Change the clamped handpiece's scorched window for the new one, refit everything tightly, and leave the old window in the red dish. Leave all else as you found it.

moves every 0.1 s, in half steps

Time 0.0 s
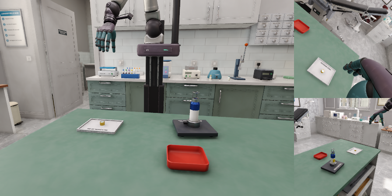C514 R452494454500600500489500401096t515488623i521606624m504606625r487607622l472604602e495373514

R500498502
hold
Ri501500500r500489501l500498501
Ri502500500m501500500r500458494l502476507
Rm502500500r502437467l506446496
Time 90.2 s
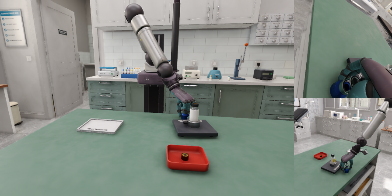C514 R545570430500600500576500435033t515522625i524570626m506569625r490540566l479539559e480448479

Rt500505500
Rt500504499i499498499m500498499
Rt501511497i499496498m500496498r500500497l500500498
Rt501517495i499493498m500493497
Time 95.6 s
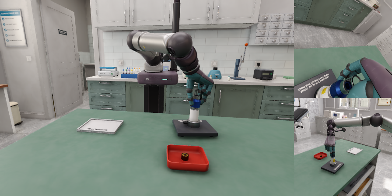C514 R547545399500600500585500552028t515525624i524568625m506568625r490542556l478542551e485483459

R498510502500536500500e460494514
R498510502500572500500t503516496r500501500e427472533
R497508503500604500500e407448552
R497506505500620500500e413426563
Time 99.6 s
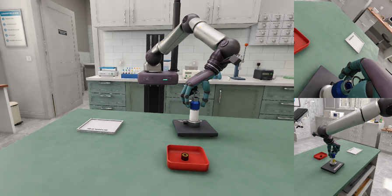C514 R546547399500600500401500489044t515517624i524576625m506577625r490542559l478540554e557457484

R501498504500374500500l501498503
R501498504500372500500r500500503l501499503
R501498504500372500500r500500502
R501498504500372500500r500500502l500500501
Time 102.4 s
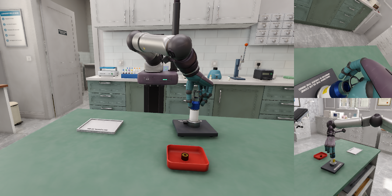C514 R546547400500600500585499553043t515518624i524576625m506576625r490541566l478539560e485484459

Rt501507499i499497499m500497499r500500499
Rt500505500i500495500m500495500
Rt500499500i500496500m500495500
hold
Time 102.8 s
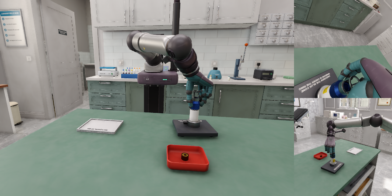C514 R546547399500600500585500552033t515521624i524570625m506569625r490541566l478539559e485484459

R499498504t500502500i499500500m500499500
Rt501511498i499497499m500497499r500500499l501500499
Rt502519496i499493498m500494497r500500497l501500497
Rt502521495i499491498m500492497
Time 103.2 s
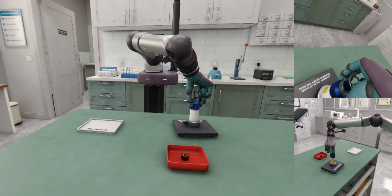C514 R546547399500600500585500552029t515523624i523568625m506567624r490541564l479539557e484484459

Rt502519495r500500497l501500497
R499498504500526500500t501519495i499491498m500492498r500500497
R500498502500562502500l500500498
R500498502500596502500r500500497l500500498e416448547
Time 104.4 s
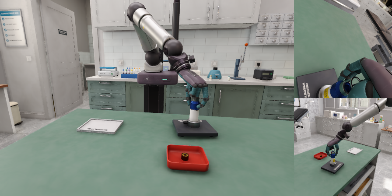C514 R546547399499600501562501422028t512524624i523567625m506567625r490542557l478541552e484447478

R501500504498604500500
R501498504498600500500e717440555
R501498504498598500500t507519495
R502498502498600500500e698494551
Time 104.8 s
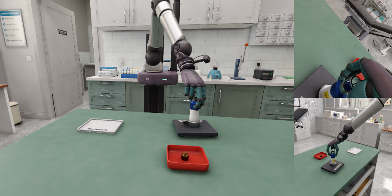C514 R546547400501600501514501401028t513525624i523568625m506567625r490543556l478542551e516435486

R502498502498606502500
R504498501497612503500
R506496501499620504500e644548525
R506496501499624504500
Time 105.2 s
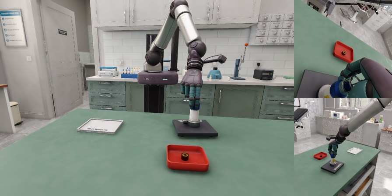C514 R546547400501600501456501410028t515524624i523568625m506567625r490543556l478542551e542437493

R506498501500626502500
R506498501500626502500
R506498501500626502500
R506498501500626502500
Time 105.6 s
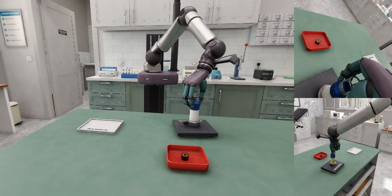C514 R546547400501600500410501456028t515524624i523568625m506567625r490543556l478542551e554448490

R506498501502626502500
R504498499502626502500
R504498501502612500500
R504498501502578500500
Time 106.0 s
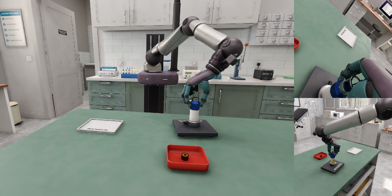C514 R546547400500600500402500519028t514524624i523568625m506567625r490543556l478542551e557462480

hold
hold
hold
hold
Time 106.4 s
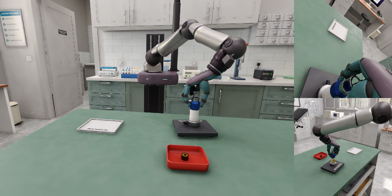C514 R546547400500600500405500531028t515524624i523568625m506567625r490543556l478542551e555467476

hold
R502498500500498500500t503511498i499494499m500495498
R502498498500494500500t501502500i500499500m500499500
R502498498500490500500t500498500i500502500m500502500
R502498500500480500500t500497500i500504500m500504500
R502498500500460500500t500494500i500507500m500508500r500499501l500499501
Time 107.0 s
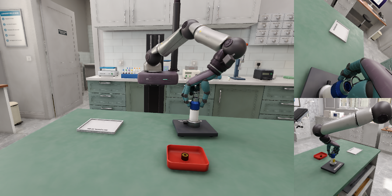C514 R546547399500600500404500527033t514522624i523570625m506570625r490543556l478542551e556467476

R502498502500436500500m500508500r501497503l500500503
R501496504500410500500t501497500m500505500r500498506l500499504
R499496504500392500500m500501500l501498506
R499496504500380500500r500500503e482408566
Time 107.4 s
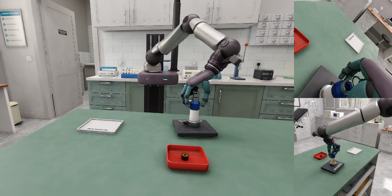C514 R546547399500600500401500488044t515518624i524576625m506577625r490540561l478541556e557457484

R499498504500374500500r500500502l500500502
R501498504500372500500r500500502l500500502
R503498505500372500500r500500502
R501498504498372500500r500500502l501499502
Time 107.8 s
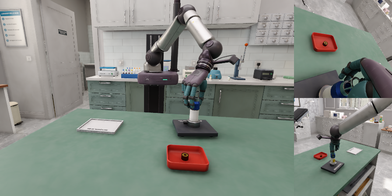C514 R546547399500600501429501430044t515517624i524576625m506577625r490540564l478540559e551444492

R499498504498374500500r500500502
R499498504498378498500
R499498504498382498500
R500496502498390498500e321478455
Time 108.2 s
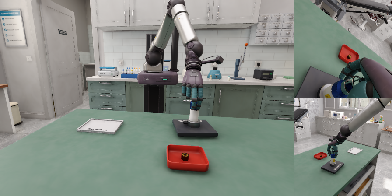C514 R546548400500600502486502401044t515517624i524576625m506577625r490540566l479539560e534436491

R500494500498398498500
R498492498497404497500e298522450
R498492498498402498500e286550448
R497490497497398497500e284582449
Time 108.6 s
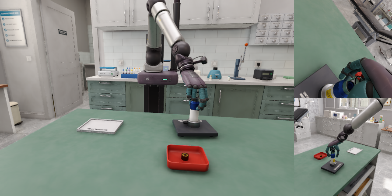C514 R547548400498600502539502408044t515517624i524576625m506577625r490540566l479539560e505437483

R497488497499390496500e286616448
R495488495499384496500e307646446
R493486494499378494500e348662445
R493488494499376494500e402662442
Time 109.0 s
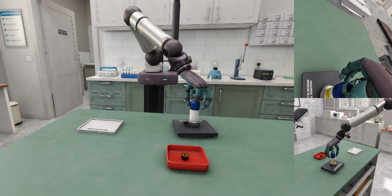C514 R547548400498600501584502446044t515517624i524576625m506577625r490540566l479539560e477455475

R492492498501374494500
R494496501501374496500
R496498501500372498500
R498500502500374498500
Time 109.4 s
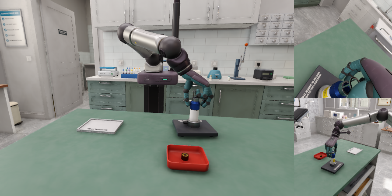C514 R546547399499600499600501509044t515517624i524576625m506577625r490540566l479539560e473475466

R499500504502396498500
R499500504502432498500
hold
hold
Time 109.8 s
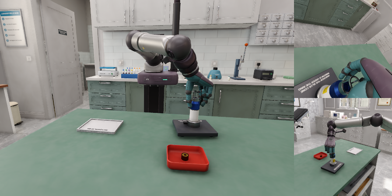C514 R546547399500600500586500551044t515517624i524576625m506577625r490540566l479539560e484483460

hold
hold
Rt500501500i500499500m500499500
Rt500510500i500490500m500489500
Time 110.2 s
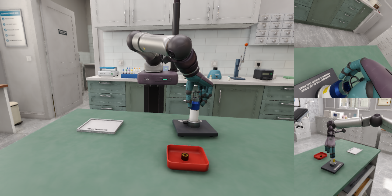C514 R546547399500600500585500553044t515518624i524576625m506577625r490540566l479539560e485484459

Rt500505500i500498500m500498500r500500499l500500499
Rt500503500i500496500m500496500r500501500
Rt500502500i500498500m500498500
R499498504t501510498i500493499m500493498r500500498l500500498
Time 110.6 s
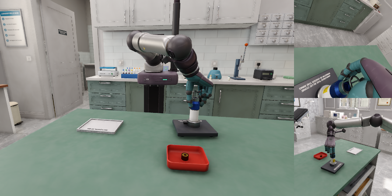C514 R546547399500600500585500553033t515522624i524570625m506570625r490540566l479539559e485484459

Rt501518496i499491498m500491497r500500497l501500497
Rt501516496m500494498r500500497
Rt502517496i499491498m500493498r500500497l501501497
R499498504500522500500t502517496r500500497
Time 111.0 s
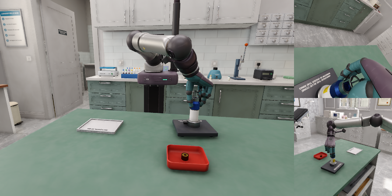C514 R546547399500600500585500553028t515524624i524568625m506567624r490540562l479539556e484484459

R500498502500558500500t502519495i499490498m500492498r500500497l500500498
R499498504500594500500t502520495r500500497l500500498e415452545
R499498504500614500500l500500498
R499498504500624500500r500501498l500501498
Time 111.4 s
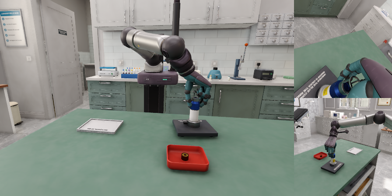C514 R546547399499600500598501518028t514524624i524567625m506566625r490540559l479540553e475477465

R499498504498626498500
R499498504498626498500
R501500504498626498500t504521494r500501499l500501499
R501502504500624500500
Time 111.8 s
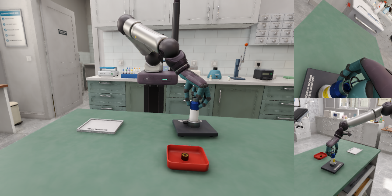C514 R546547399499600501589501454028t513524624i524567625m506566625r490541557l478541552e473459474

R501502506500618500500
R501500504498612500500r499501499
R501500504498606500500e717404555
R501498504498600500500t506520495e721436556
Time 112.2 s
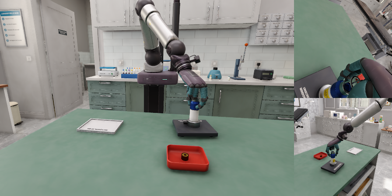C514 R546547399500600501546501411028t513524624i524567625m506567625r490542556l478542551e499439482

R501498504498600500500e715466555
R502498502498600502500e703492554
R503498503498606502500
R503498503497612503500
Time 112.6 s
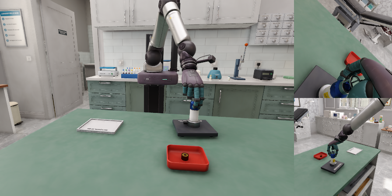C514 R546547400501600501495501400028t514524624i524568626m506567625r490542556l478542551e529435490

R504498501497618503500
R504498501497624503500e625558511
R506498501499626504500
R506498501500626502500
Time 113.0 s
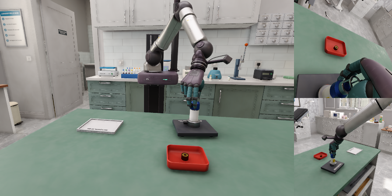C514 R546547400501600500437501422028t515524624i524567626m506567625r490542556l478542551e549442493

R504498501500626502500
R504498501500626502500t506520495i498490497r500501499
R504498501500626502500
R504498499502626500500
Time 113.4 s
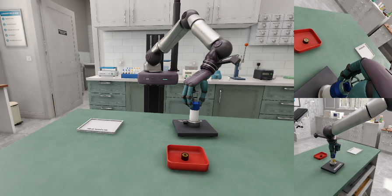C514 R546547400500600500402500478028t515524624i523567625m506567625r490543556l478542551e557454486

R504498501502616500500
R504498501502582500500
hold
hold
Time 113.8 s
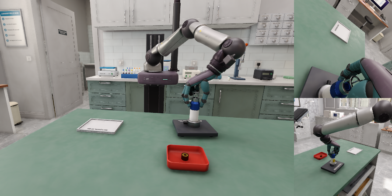C514 R546547400500600500404500528028t515524624i523568625m506567625r490543556l478542551e556466477

R502498500500506500500
hold
hold
hold
R500498498500498500500t503513497i500493498m500495498
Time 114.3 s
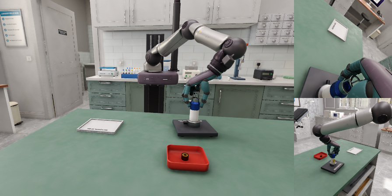C514 R546547400500600500405500531028t516524624i523568625m506567625r490543556l478542551e556467476

R500498498500494500500t501503500i500498500m500499500
R500498498500490500500t500498500i500501500m500501500
R500498498500480500500t500496500i499503500m500503500
R500498500500460500500t501494500i500506500m500507500r500499501l500500501
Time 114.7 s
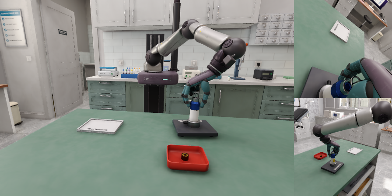C514 R546547399500600500403500525034t515521624i523571626m506570625r490543556l478542551e556467476

R502498502500436500500t500494500i500507500m500508500r500498504l500499504
R501496504500410500500t500497500i501504500r500499503l500499503
R501496504500392500500m500502500r500499506l501498505
R499496504500380500500l500500503
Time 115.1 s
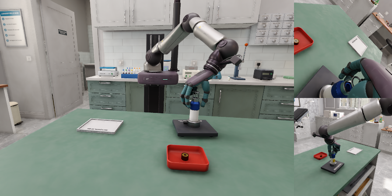C514 R546547399500600500402500481044t515517624i524576626m506577625r490541562l478540556e558457484

R499498504500374500500r500500504l500500503
R499498504500372500500r500500502
R501498504500372500500r500500502l501500501
R501498504498372500500l501500501
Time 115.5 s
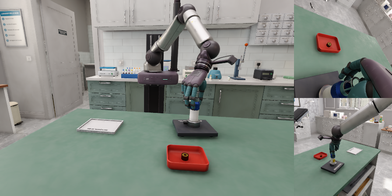C514 R546547399500600501435501424044t515517624i524576626m506577625r490541565l478540558e552444492

R501498504498374500500
R499498504498380500500r500499501l500499501
R499496504498386498500
R500496502498392498500
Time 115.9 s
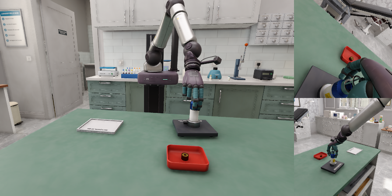C514 R546548400499600502493502400044t515517624i524576626m506577625r490540566l478539559e536436491

R498494500498400498500e302498451
R498490498497404497500e296520450
R498490498497404497500e288548450
R498490498498398498500e282578449
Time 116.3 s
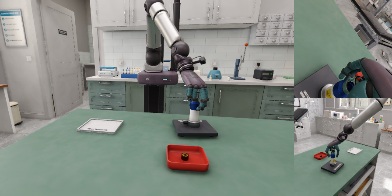C514 R547549400498600501544502410044t515517624i524576626m506577625r490540566l478539559e506437484

R497490497499392496500e284614447
R495488495499384496500
R493486494499378494500
R493486496499376494500
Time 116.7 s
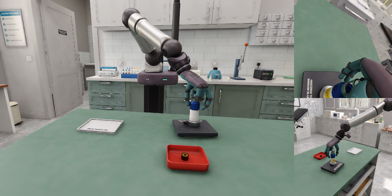C514 R547548400498600500587502451044t515517624i524576626m506577625r490540566l478539559e477454476

R492490498501374494500
R492494500501374496500
R494498501503372497500
R496500501502372498500
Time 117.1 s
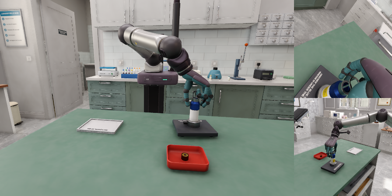C514 R546547399499600499599501516044t515517624i524576626m506577625r490540566l478539559e473475467

R497500503502392498500
R499500504502428498500
hold
hold
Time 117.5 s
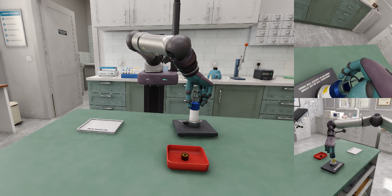C514 R546547399500600500585500552044t515517624i524576626m506577625r490540566l478539559e484483460

hold
hold
hold
Rt500511500i500494500m500489500
hold
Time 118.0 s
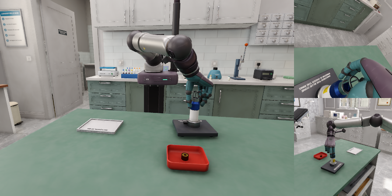C514 R546547399500600500585500553040t515520625i524575626m506574626r490540566l478539559e485484459

Rt500505500i500494500m500494500
Rt500498500i500494500
Rt500508498i499496499m500495498r500500499l501500500
Rt501517496i499494498m500492497r500500497l501501497
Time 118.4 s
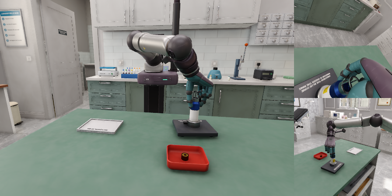C514 R546547399500600500585500553030t515523625i524568625m506567625r490540565l479539559e485484459

Ri499496498
Ri499495499r500500497
R499498504500520500500r500500497l500500498
R499498504500554500500t500514497l500500498
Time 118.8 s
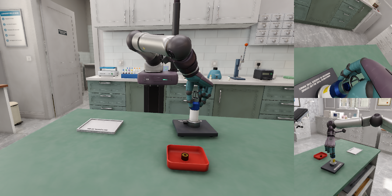C514 R546547399500600500587500549029t516524624i523569625m506567625r490540561l479540555e484483459

R499498504500590500500r500500497l500501498e417452543
R499498504500612500500
R500498502498622500500r500501497l500501498
R500498502498626498500t501516496l500501498
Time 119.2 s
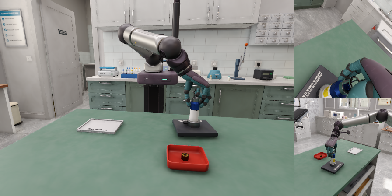C514 R546547399499600500600501495029t515524624i523568625m506567625r490541558l478541553e473474467

R500498502498626498500t502518495i499494498m500492497r500501498l500501498
R501500504498626498500t502519495i499493498r500501498
R501500504498624500500t503521494m500491497l500500499
R501500504498620500500r500501499
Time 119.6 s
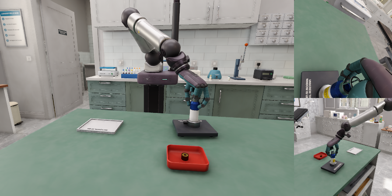C514 R546547400499600501576501435028t513524624i523568625m506567625r490542556l478542551e477454476

R502500502498614500500r500502499e699374555
R500498502498606500500
R500498502498600500500e717436555
R502498502498598500500e713464554
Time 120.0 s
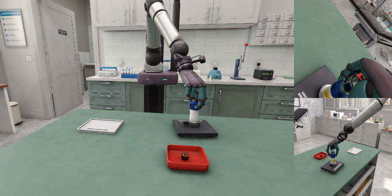C514 R546548400500600501529501404028t513525624i523568625m506568625r490543555l478542551e507436484

R502498500498600500500t506519495i499492498m500490497e702490552
R502496500498604502500
R502496500498612502500
R504496501497618503500e655546531
